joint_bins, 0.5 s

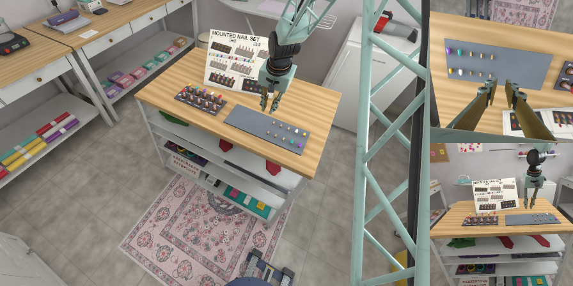R joints -29 45 100 -10 25 38, 783 396 114, 18 1 -98, -1 100 1, 26. Torso joints 217. Camera 43 248 778, 52 31 -80, 51 -86 0

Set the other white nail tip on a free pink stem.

156 121 149 132 112 97 38 128
